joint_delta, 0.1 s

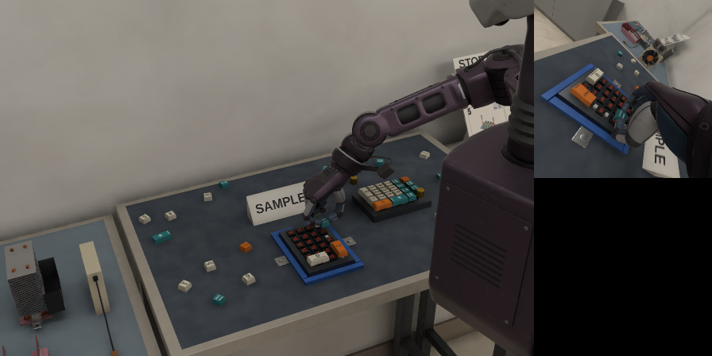R joints 89 44 -113 98 109 -32 -36, 486 -80 39, 0 3 -100, 27 96 3, 6, tips 15 25 90, 15 51 92, 5 37 57, -8 35 51, -18 34 46. Torso joints 645. Base. Camera -265 585 758, 69 -50 -52, -60 -80 -4

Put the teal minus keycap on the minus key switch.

R495495500495496505499494t500503499i501496498m500500501r500500500l500500500 B500500500
